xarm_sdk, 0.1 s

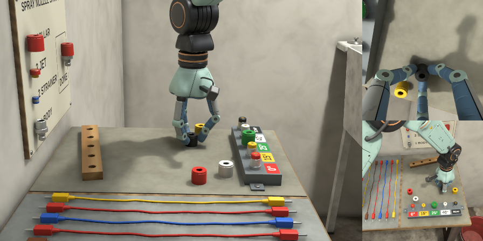R 397 -325 23, 0 0 -100, 99 12 0, 23, tips 0 -21 147, 17 10 147, -17 10 148. Camera 229 575 373, 19 -92 -33, -98 -21 2
arm.set_servo_cartesian([396.8, -324.6, 23.4, -179.9, -0.1, 96.7])
arm.set_gripper_position(140)
arm.move_thumb(0.0, -20.5, 147.4)
arm.move_index(16.5, 9.5, 147.5)
arm.move_middle(-16.9, 9.8, 147.5)

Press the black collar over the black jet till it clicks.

arm.set_servo_cartesian([394.1, -325.9, 28.4, -179.9, -0.2, 96.7])
arm.set_gripper_position(45)
arm.move_thumb(0.0, -15.5, 144.4)
arm.move_index(7.5, 4.5, 142.5)
arm.move_middle(-8.0, 4.8, 142.5)
